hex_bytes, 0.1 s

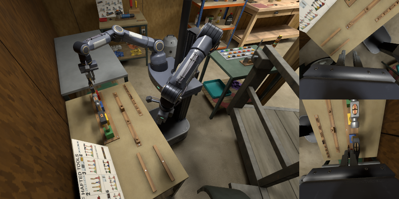R -399 650 786, 0 100 0, -89 0 -45, 5. L 54 661 444, -16 99 6, 32 0 95, 23. Base. Camera 1746, 0 74 67, 100 1 0

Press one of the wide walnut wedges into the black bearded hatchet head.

80185480A800800800FFF800800800800800800CAB800800800
